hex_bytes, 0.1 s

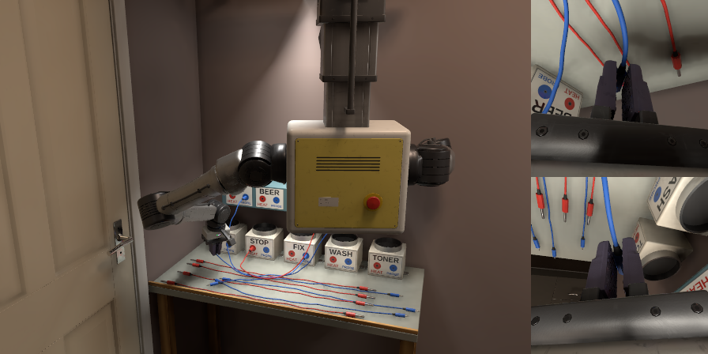R 285 604 1601, 8 99 7, -10 -6 99, 11. L -202 738 1686, -10 98 18, -87 0 -48, 10. Base. Camera 838, 0 26 97, 100 1 0

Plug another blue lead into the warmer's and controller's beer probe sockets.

8AB8B37327D4813730FFF7DB8137E584A80094FFFF800800800
